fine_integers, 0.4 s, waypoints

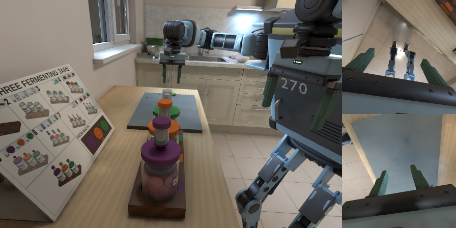R 399 -418 185, 1 0 -100, 92 -40 1, 52. L 336 107 244, 0 0 -100, 0 -100 0, 110. Base. Camera 725 355 396, -36 -84 -41, -93 37 5
39903,-41778,18494,26252,17230,115,5247,33604,10663,24425,31379,-47,54,11000,0,0,0

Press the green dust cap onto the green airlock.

34178,-53969,13558,26240,17200,105,5247,33610,10666,24423,31387,-47,54,11000,-2,4,1
